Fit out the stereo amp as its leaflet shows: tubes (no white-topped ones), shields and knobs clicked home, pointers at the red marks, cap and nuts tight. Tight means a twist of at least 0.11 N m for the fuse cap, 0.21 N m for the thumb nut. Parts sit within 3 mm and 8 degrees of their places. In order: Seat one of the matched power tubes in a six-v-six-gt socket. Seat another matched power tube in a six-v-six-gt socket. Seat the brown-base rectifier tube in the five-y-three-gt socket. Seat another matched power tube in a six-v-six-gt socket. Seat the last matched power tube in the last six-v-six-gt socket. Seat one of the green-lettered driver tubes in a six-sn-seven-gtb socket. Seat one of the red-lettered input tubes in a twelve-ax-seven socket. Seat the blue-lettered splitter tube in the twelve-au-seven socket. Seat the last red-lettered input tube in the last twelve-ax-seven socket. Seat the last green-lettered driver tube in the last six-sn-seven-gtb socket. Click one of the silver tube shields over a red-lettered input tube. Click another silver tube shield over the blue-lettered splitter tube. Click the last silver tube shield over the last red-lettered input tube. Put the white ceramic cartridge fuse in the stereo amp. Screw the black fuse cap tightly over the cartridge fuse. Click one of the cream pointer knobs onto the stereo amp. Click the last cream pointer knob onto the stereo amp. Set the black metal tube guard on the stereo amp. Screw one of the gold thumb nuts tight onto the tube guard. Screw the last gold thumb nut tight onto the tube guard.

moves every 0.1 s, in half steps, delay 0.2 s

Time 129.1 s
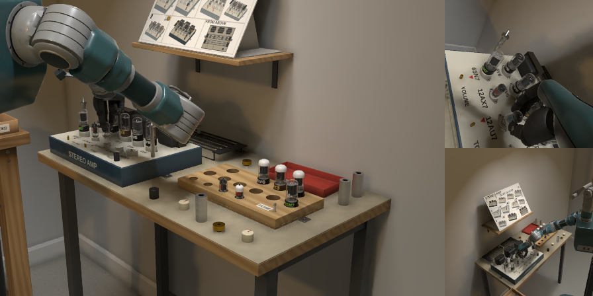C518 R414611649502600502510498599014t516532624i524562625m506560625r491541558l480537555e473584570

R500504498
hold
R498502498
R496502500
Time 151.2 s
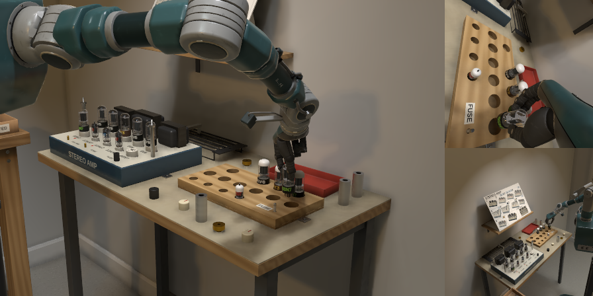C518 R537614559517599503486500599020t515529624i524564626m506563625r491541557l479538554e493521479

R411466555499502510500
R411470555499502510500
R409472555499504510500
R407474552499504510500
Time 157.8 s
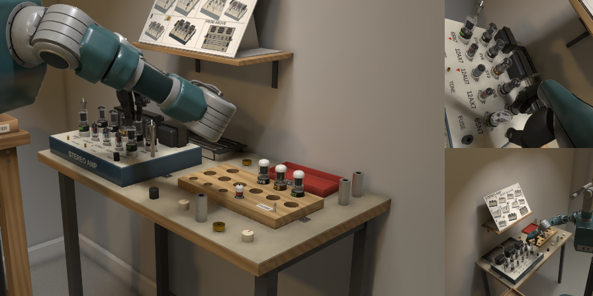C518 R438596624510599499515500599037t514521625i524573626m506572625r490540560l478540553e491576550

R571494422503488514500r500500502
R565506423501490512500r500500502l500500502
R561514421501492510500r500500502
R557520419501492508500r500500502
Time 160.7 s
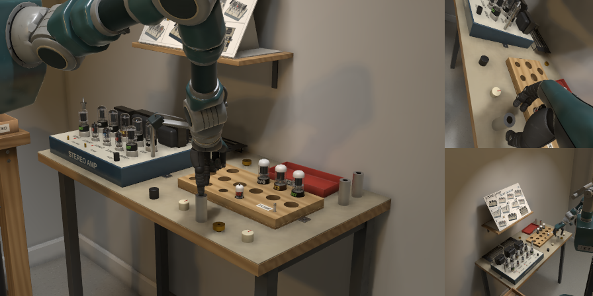C518 R486619550500600500503500600041t514519625i524575626m506574625r490540566l478539560e484506473

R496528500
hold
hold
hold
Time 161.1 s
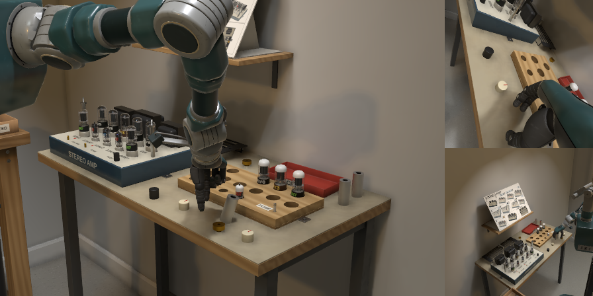C518 R487627550500600500503500600041t514519625i524575626m506574625r490540566l478539560e486518470

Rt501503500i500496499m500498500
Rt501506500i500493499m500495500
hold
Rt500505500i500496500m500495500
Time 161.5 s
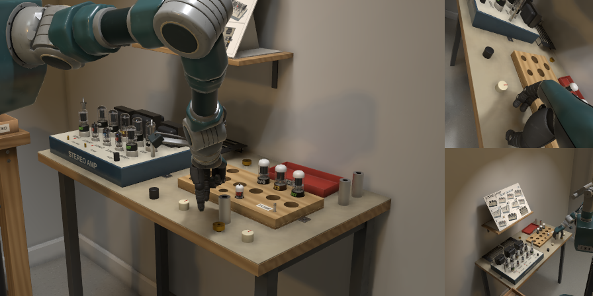C518 R486627550500600500503500600038t515520625i524572625m506573625r490540566l478539560e486518470

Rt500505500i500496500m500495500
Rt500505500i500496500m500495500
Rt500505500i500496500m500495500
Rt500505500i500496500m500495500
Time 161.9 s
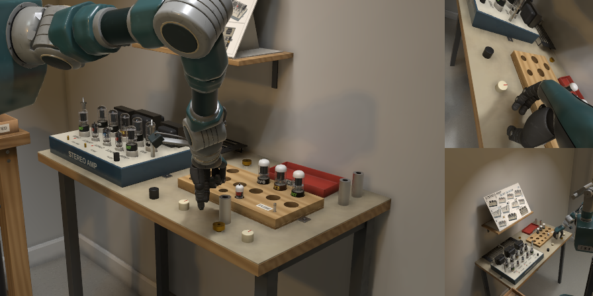C518 R487627550501600500503500600025t515527625i524566625m506566625r490540566l478539560e486518470

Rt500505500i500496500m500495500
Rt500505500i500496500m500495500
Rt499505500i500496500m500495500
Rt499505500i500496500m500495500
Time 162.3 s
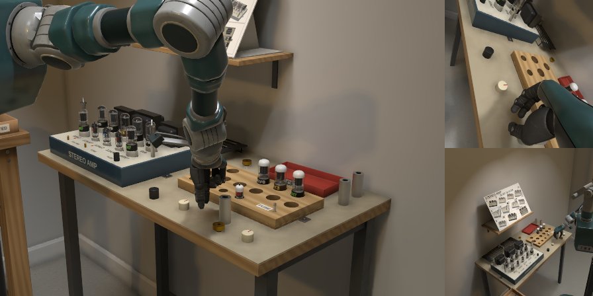C518 R487627550501600500503500600013t516533625i524561625m506560625r490540566l478539560e486518470

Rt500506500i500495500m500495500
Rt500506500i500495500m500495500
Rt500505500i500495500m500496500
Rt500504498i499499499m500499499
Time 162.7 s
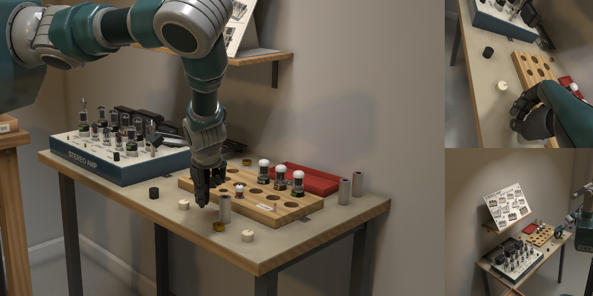C518 R487627550501600500503500600000t515539625i524555625m506554625r490540566l478539560e486518470

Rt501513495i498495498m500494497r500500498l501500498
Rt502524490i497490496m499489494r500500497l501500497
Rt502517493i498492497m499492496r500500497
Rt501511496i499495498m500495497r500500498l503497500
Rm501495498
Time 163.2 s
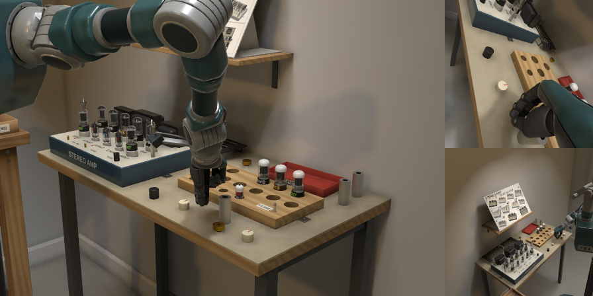C518 R487627550501600500503500600000t515545624i523552625m506551625r490540564l479539558e486518470

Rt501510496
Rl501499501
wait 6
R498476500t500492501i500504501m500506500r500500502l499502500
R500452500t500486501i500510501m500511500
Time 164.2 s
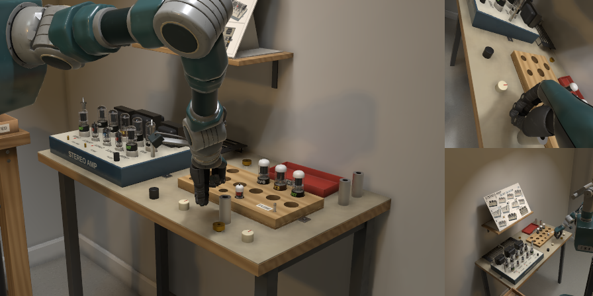C518 R487627550501600500503500600000t515545624i524552625m507551625r490540563l481535559e486518470

R508438499t500482500i501514500m500515500r500500502
R520436498t500481500i500517500m500517500r500500502l499501500
R534446497t500486500i500513500m500513500
R557470495l500501500
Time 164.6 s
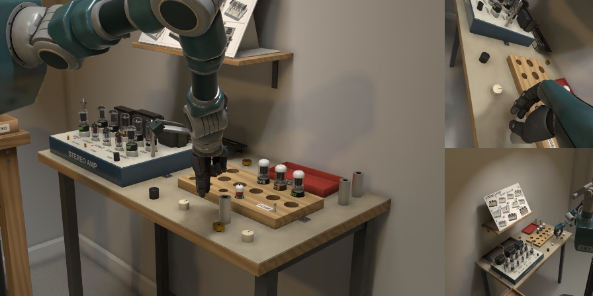C518 R487620549500600500503500600008t515536625i524559626m507559625r491540564l480537559e484507472

R561496493502500502500l500501501
R537524493
R512532495500500500500
hold
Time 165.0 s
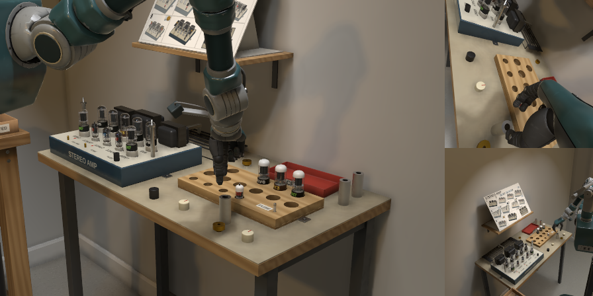C518 R498611548500600500504500600040t515519624i524574626m507574625r491540566l479538559e486491487

hold
R496500500
hold
R498510498
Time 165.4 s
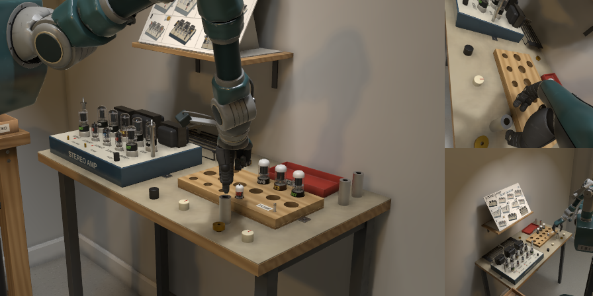C518 R500616547499600500504500600041t515519624i524574626m507574625r491540566l479539560e489495487

R496532496500502498500
R494548496
R494550498
R496538498
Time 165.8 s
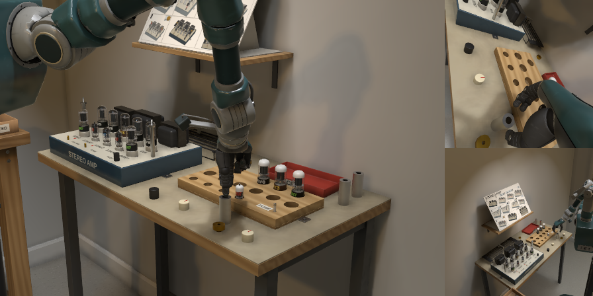C518 R500617547500600500504500600041t515519624i524574626m507574625r491540566l479539560e489499484

R498518500
R496504502
hold
hold
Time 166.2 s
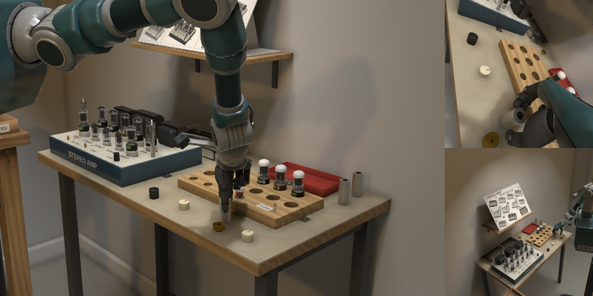C518 R500627547500600500504500600041t515519624i524574626m507574625r491540566l479539560e491508481

Rt500506500i500494500m500495500
hold
Rt500506500i500494500m500495500
Rt500505500i500494500m500495500
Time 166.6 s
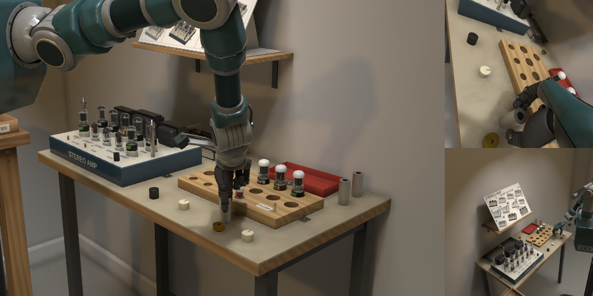C518 R500627547500600500504500600035t515522625i524571626m507572625r491540566l479539560e491508481

Rt500504500i500494500m500495500
Rt500504500i500494500m500495500
Rt499500500i500499500m500495500
Rt500501499i500497499m500499500
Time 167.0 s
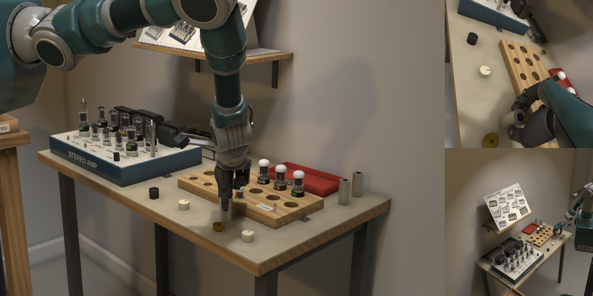C518 R500627547500600500504500600024t515527625i524565626m507565625r491540566l479539560e491508481

Rt501513497i499492498m499496498r499500499l500501499
Rt502523493i498488496m499492496r500500497l501500497
Rt502524492i498488496m499491496r500500497l501500497
Rt503524492i498487496m500490496r500500497l501500497
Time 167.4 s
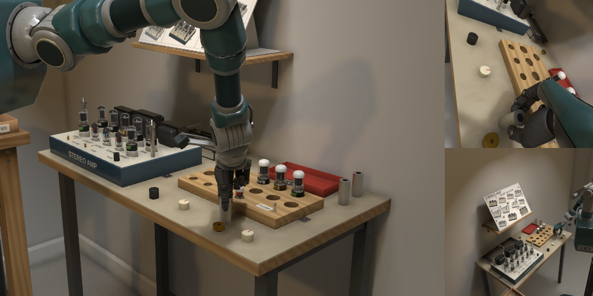C518 R500627547500600500504500600021t515528624i524563626m506563625r490540566l479539559e491508481

Rr500500497l501500497
Ri497487495m500489495r500500497
Rt503524491r500500497l500500498
Ri497487495l501498501
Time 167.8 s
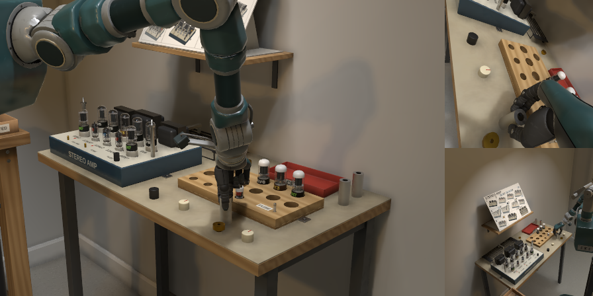C518 R500627547500600500504500600019t515529624i525562626m506563625r490540561l479539555e491508481

hold
Rt503524492
hold
hold
hold
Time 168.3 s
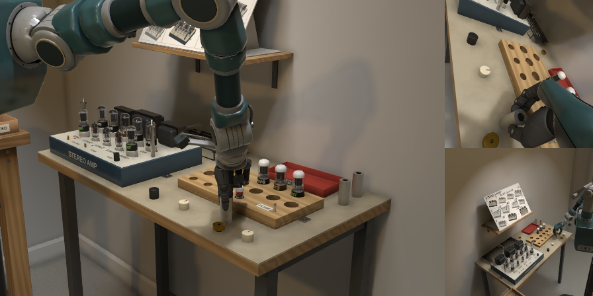C518 R500627547500600500504500600019t515529624i524562625m506563625r491540560l480537555e491508481

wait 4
R494474505
R487448517500500502500
R469436539500498504500
R453440562500496504500
R444446574500496504500
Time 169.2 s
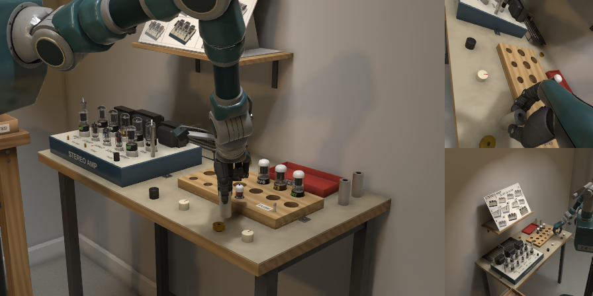C518 R500623547500600500505500600019t515529624i524562625m506563625r491540560l480537555e490503482

R441452577499496506500
R439458581501496506500
R439462581501498506500
R437462581502498504500e525544508
